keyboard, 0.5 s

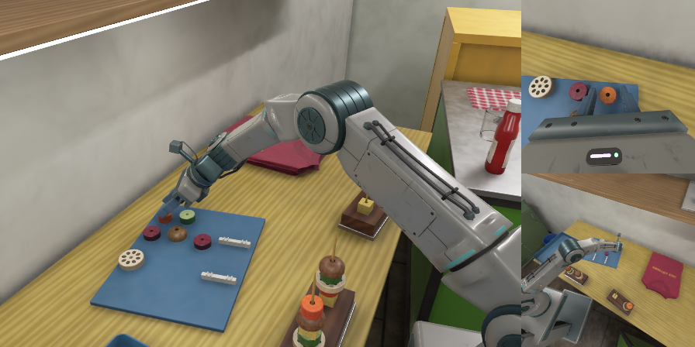R -233 606 819, -71 71 4, 6 1 100, 43. Base. Camera 657, 0 53 85, 100 0 0

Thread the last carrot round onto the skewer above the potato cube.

> a3 f19
